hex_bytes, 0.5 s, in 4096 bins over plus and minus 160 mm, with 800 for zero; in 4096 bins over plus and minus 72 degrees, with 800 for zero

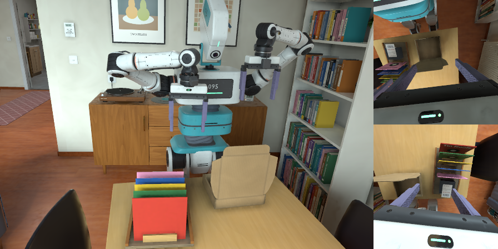R 14 354 921, 0 100 0, -100 0 -2, 106. L 304 260 1064, 0 100 0, 98 0 20, 128. Base. Camera 730, 1 35 94, 100 -3 0

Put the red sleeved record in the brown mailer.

A3B93A94E7F77F7A254DB800800800800800800000800800800
